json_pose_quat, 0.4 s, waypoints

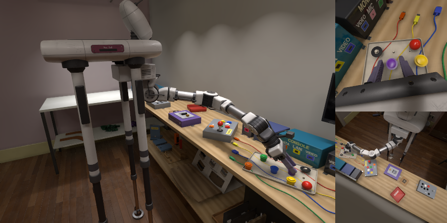R 603 -678 40, 37 -57 -73, -84 -54 0, 44. Base. Camera -168 -1051 525, 42 85 -31, 89 -45 -3
{"arm": {"position": [0.603, -0.678, 0.040], "rotation": [0.173, 0.817, -0.445, 0.322], "gripper": 0.044}, "base": [0.000, 0.000, 0.000]}

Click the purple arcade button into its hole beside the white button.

{"arm": {"position": [0.602, -0.678, 0.040], "rotation": [0.174, 0.819, -0.440, 0.324], "gripper": 0.000}}
